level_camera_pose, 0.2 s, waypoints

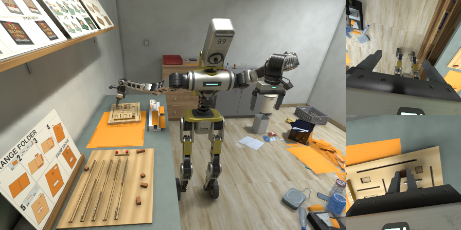R -469 697 1447, -34 94 -7, -20 0 98, 17. L 434 377 779, 0 100 0, -100 0 -8, 110. Base. Camera 1603, 1 48 88, 100 -2 0
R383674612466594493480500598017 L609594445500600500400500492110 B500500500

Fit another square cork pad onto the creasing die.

R383676612473596495482500598000 L608594445 B501500500
